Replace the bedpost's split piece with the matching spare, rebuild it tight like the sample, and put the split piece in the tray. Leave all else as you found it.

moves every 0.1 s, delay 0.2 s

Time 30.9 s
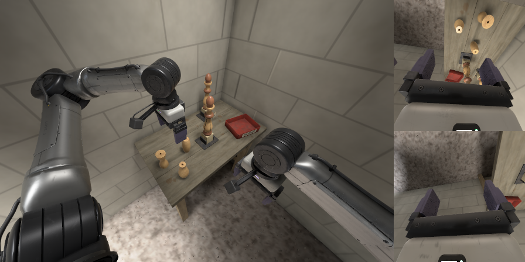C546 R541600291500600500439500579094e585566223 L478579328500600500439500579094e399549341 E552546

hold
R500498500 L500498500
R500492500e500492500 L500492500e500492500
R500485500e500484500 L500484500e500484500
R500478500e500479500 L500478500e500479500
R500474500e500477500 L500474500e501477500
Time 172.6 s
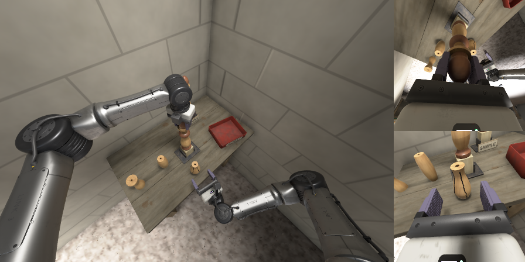C558 R503664291450517585586500551080e600625270 L484613332500600500592500460040e414570290 E496558

hold
hold
hold
L500501500500502500516
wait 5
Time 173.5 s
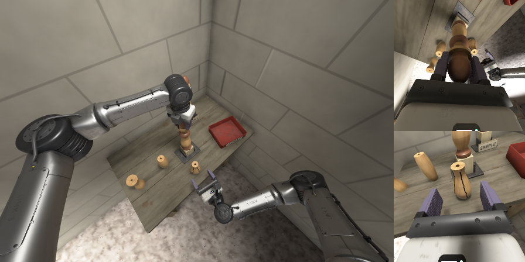C558 R503664291450517585586500551080e600625270 L484613332500600500591500458047e414570290 E496558

L500495500500500500506
L499486500
L499474500500500500513e501483500
L500463500e501478500
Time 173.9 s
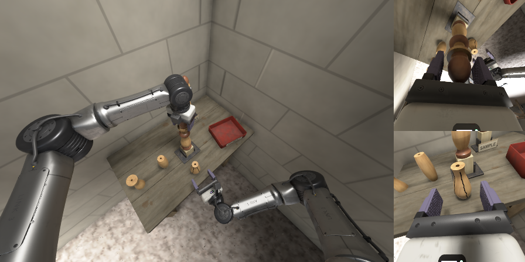C558 R503664291450517585586500551080e600625270 L484612331500600500590500457061e414569290 E496558

L500455500500500500518e503476500
L500453500e504473499
L500459500500500500511
L500468500
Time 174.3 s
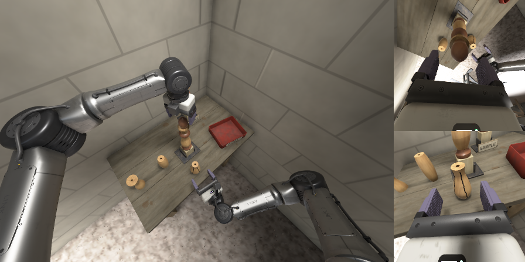C558 R503664291450517585586500551080e600625270 L484595331500600500590500457087e415558290 E496558

L500481500
hold
hold
hold
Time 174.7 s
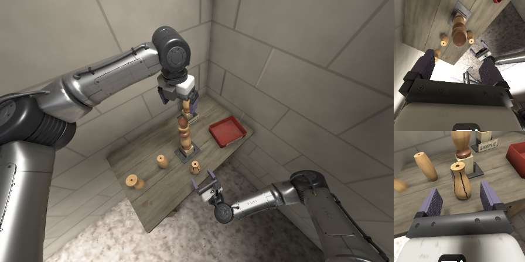C558 R503663291450517585586500551080e600625270 L484583331500600500590500457094e416553289 E496558

hold
R497504505
R494510510
R490515516499500500500
R488517521499500500495
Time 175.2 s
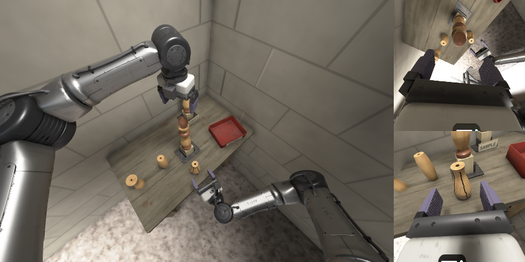C558 R503664291450517585586500551080e599625270 L484583331500600500590500457094e416553290 E496558

R487516524e482501508
R487513523500500500491e482500509
R488508519
R492505514 L500500500
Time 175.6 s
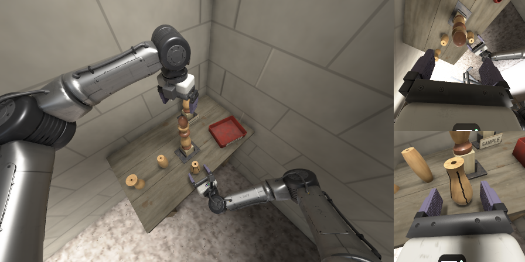C558 R497671301450517585586500551072e591626274 L484583331500600500590500457094e416553290 E496558

R496503507
hold
R500500500
R500500500500500500460
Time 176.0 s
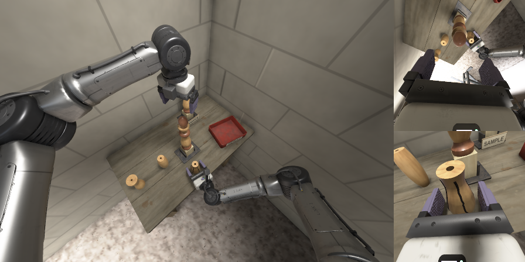C558 R494673307450517585586500551071e589627275 L484583331500600500590500457094e416553290 E496558

R500500500500500500460
R500500500500500500460
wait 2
R500500499500500500460
R500500499500500500460
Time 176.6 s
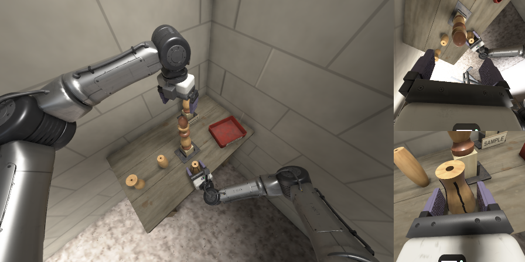C558 R494673307450517585586500551058e589627275 L484583331500600500590500457094e416553290 E496558

R500500500500500500490
R500500500500500500490
R500500500500500500490
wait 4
R500492500
R500482500499501499500
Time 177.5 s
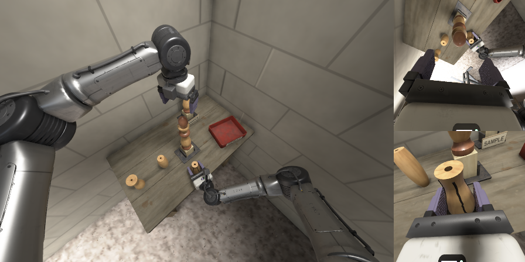C558 R494673306450517585586500551054e589627275 L484583331500600500590500457094e416553290 E496558

R502470502496506497500
R505462506491511496500e501484512
R513460514485518494500
R522462523480524493500
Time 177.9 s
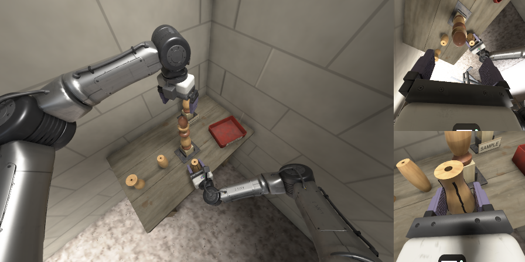C558 R495664307456523587589500545054e590624276 L484583331501600500590500457094e416553290 E496558

R529474530477527493500
R533487533476527495500
R533495533475528499500
R533498532475528501500
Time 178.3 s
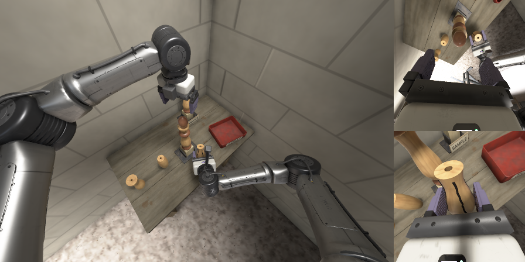C558 R507651319494556582600500507054e591615283 L484583331500600500590500457094e416553290 E496558

R531501531476528503500
R530502530476528506500
R529503529477528509500
R528503529478527511500
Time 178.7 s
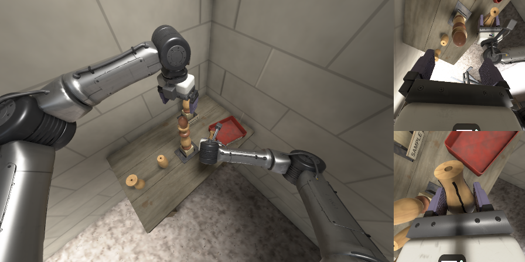C558 R519651331518580557595500470054e590612284 L484583331500600500590500457094e416553290 E496558

R527504530479527514500
R526505531481527516500
R527509533483527517500
R527513534486526518500
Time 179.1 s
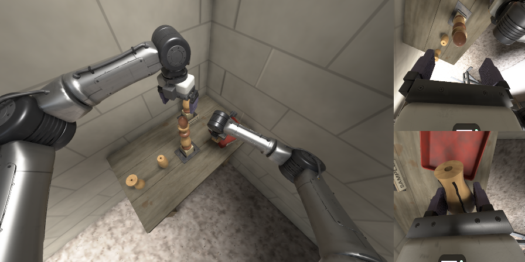C558 R531652344517597519575500434054e589611286 L484583331500600500590500457094e416553290 E496558

R524519531489524517500
R520523527492520515500
R514520520495514511500
R510513513498508506500
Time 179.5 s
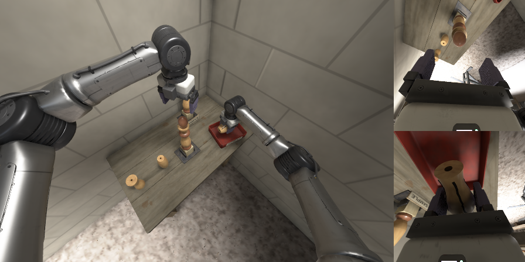C558 R542659358493600496545499411054e584611287 L484583332500600500590500457094e416553289 E496558

R505507507500503502500
R502502503500501500500
hold
hold
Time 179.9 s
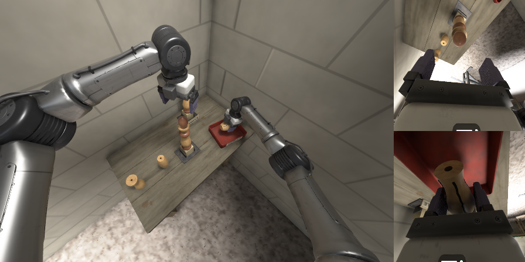C558 R546664363484598494535500406054e580611289 L484583331500600500590500457094e416553290 E496558

hold
R500509500
R500519500
R499529500
R500534500
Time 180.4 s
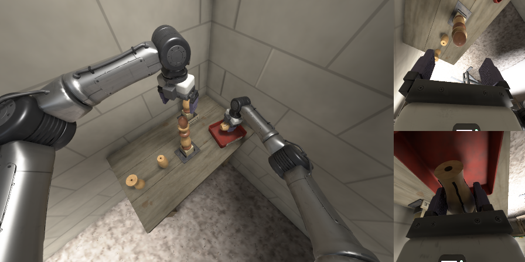C558 R546667363484598493535499406054e578611289 L484583332500600500590500457094e416553290 E496558

R500530500
R501521500
R500510501
hold
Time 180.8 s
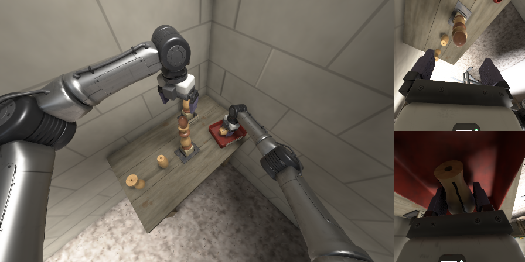C558 R546679363484598493535499406054e573613289 L484583331500600500590500457094e416553290 E496558

hold
hold
R500500500500500500520
hold
hold
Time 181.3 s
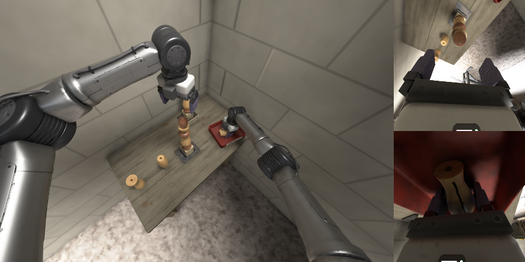C558 R546682363484599493535499406054e571614289 L484583331500600500590500457094e416553290 E496558

hold
hold
hold
R500499500
R500493500
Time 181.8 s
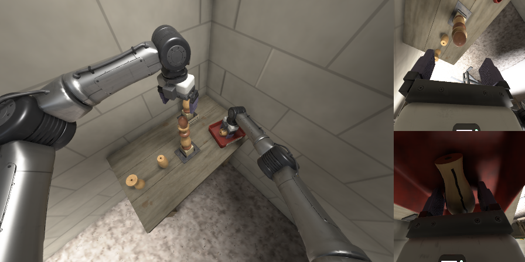C558 R546682363484599493535499406074e571613289 L484583332500600500590500457094e416553290 E496558

R500486500
R501477500
R501468500500500500507
R500460500
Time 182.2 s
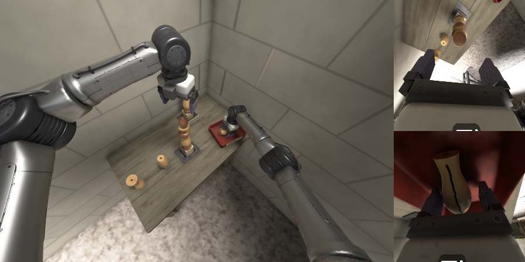C558 R546678363484599494535500406074e573613289 L484583331500600500590500457094e416553290 E496558

R500456500500500500516e518487503
R500458500
R500464500499500500508
R500474500
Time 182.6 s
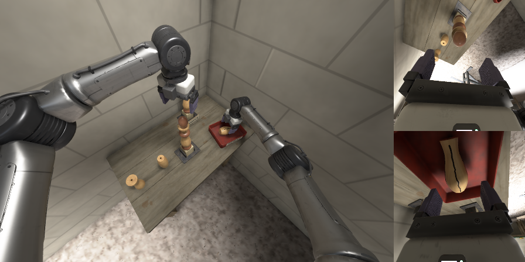C558 R546660363484599494535500406090e582609289 L484583332501600500590500457094e416553290 E496558

R499483500500500501500
R500491500
hold
R500500500
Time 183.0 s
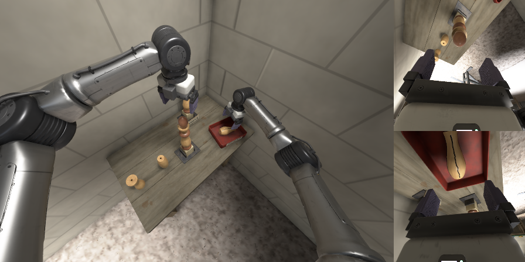C558 R546649363484598494535500406094e584606290 L484583332500600500590500457094e416553290 E496558

hold
hold
hold
hold
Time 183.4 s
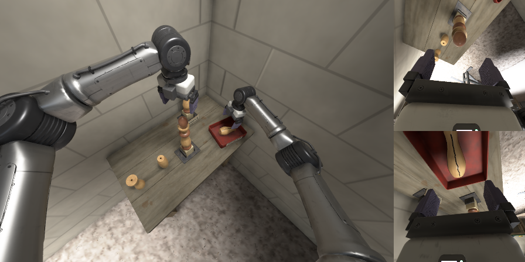C558 R546649363484598494535500406094e584606290 L484583332500600500590500457094e416553290 E496558

hold
hold
hold
hold
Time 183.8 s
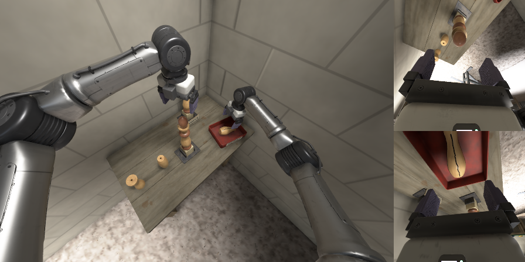C558 R546649363484598494535500406094e584606290 L484583331500600500590500457094e416553290 E496558

done
